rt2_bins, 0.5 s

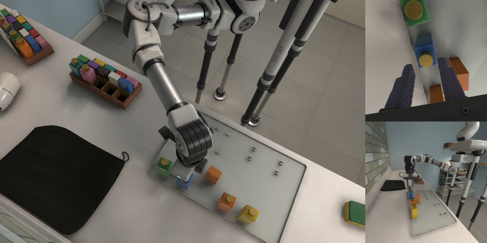R 725 213 139, -1 -1 -100, -97 -24 1, 33. Base. Camera 940 339 901, -37 -28 -89, -67 74 5

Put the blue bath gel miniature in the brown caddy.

0 128 128 120 128 128 127 179 128 128 128
